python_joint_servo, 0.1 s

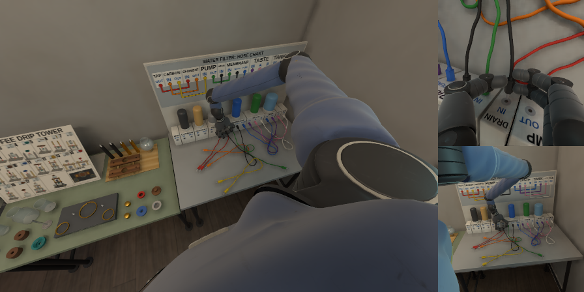R joints 81 50 -114 86 -72 -17 48, 728 -540 53, -5 -31 -95, 16 94 -31, 8, tips 0 -17 158, 15 11 160, -15 14 160. Torso joints 875. Base. Head -34 52. Camera 120 -51 903, 51 -35 -79, -57 -82 0
arm.servo_j([1.408, 0.873, -1.982, 1.497, -1.261, -0.290, 0.836])
arm.gripper.move(0.008)
arm.move_thumb(0.000, -0.017, 0.158)
arm.move_index(0.015, 0.011, 0.160)
arm.move_middle(-0.015, 0.014, 0.160)
torso.move(0.875)
base.move(0.000, 0.000, 0.000)
head.move(-0.601, 0.901)

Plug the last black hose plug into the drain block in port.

arm.servo_j([1.408, 0.868, -1.982, 1.488, -1.267, -0.282, 0.837])
arm.gripper.move(0.000)
arm.move_thumb(0.000, -0.004, 0.150)
arm.move_index(0.015, 0.000, 0.153)
arm.move_middle(-0.015, 0.003, 0.154)
